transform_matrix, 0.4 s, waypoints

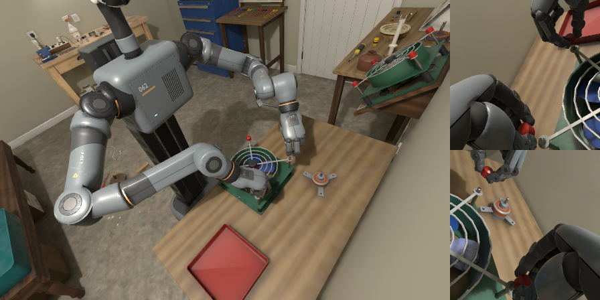R 550 -95 137, 0 0 -100, 85 53 0, 9, tips 16 34 123, 25 60 125, 6 59 124, -14 43 56. L 574 101 157, 1 0 -100, -68 74 -1, 9, tips 16 -36 123, 25 -62 124, 6 -62 124, -14 -43 56. Base. Camera 773 -376 731, -52 47 -72, 80 57 -20
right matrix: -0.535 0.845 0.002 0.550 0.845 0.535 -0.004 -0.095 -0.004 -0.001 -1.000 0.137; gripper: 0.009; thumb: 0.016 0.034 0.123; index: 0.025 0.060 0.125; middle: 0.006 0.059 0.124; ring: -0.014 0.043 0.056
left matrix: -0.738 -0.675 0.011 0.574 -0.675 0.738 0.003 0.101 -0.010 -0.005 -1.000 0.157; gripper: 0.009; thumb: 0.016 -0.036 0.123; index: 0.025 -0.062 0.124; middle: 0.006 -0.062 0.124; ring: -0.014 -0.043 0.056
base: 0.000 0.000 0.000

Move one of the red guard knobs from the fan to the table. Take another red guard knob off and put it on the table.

right matrix: -0.535 0.845 -0.001 0.550 0.845 0.535 -0.004 -0.095 -0.003 -0.003 -1.000 0.156; gripper: 0.000; thumb: 0.020 0.061 0.111; index: 0.024 0.043 0.118; middle: 0.006 0.046 0.117; ring: -0.013 0.042 0.057
left matrix: -0.737 -0.675 0.009 0.575 -0.675 0.737 0.003 0.102 -0.009 -0.004 -1.000 0.156; gripper: 0.000; thumb: 0.019 -0.058 0.113; index: 0.024 -0.050 0.120; middle: 0.006 -0.050 0.119; ring: -0.013 -0.043 0.056
